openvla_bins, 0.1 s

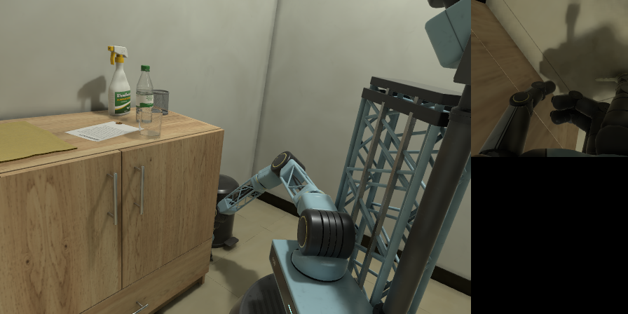R -238 514 1704, -55 81 21, 83 48 29, 0, tips 0 0 176, 30 123 158, 0 14 133, -30 14 133. Camera 1150, 12 -93 -34

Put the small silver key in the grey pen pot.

131 129 125 128 128 128 0 128 128 128 128 128 128 128 128 128 128 128 128
